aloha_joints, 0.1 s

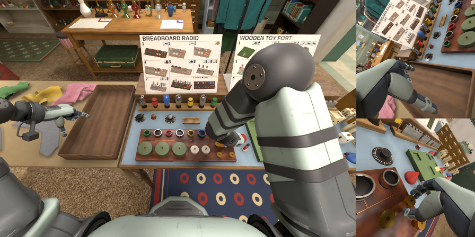R joints 129 -11 17 125 43 -1 86, 410 -237 813, 0 0 -100, 36 -93 0, 34, tips 12 16 105, 20 62 106, 6 63 105, -9 34 55. L joints 150 11 -58 116 -62 -18 -54, 402 387 975, 0 0 -100, -86 50 0, 61, tips 12 11 103, 13 -89 104, 5 -36 62, -9 -34 55. Torso joints 670. Base. Camera 125 3 1397, 59 1 -80, 2 -100 0
[2.621, 0.192, -1.021, 2.030, -1.083, -0.321, -0.949, 0.76, 0.012, 0.011, 0.103, 0.013, -0.089, 0.104, 0.005, -0.036, 0.062, -0.009, -0.034, 0.055, 2.252, -0.186, 0.293, 2.176, 0.758, -0.026, 1.495, 0.42, 0.012, 0.016, 0.105, 0.020, 0.062, 0.106, 0.006, 0.063, 0.105, -0.009, 0.034, 0.055, 0.670, 0.000, 0.000, 0.000]

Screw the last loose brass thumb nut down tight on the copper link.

[2.619, 0.193, -1.020, 2.030, -1.083, -0.319, -0.951, 0.76, 0.012, 0.011, 0.103, 0.013, -0.090, 0.104, 0.005, -0.036, 0.062, -0.009, -0.034, 0.055, 2.266, -0.106, 0.244, 2.319, 0.688, 0.387, 1.115, 0.41, 0.012, 0.017, 0.105, 0.020, 0.063, 0.106, 0.006, 0.063, 0.105, -0.009, 0.034, 0.056, 0.671, 0.000, 0.000, 0.000]
